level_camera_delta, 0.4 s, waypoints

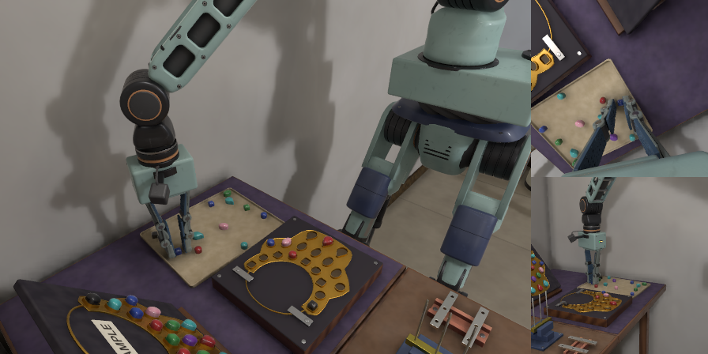R -175 464 506, 0 100 0, -89 0 -46, 18. Base. Camera 494, -2 54 84, 100 3 0

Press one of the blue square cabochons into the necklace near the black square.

R499501500500500500489 B500500500
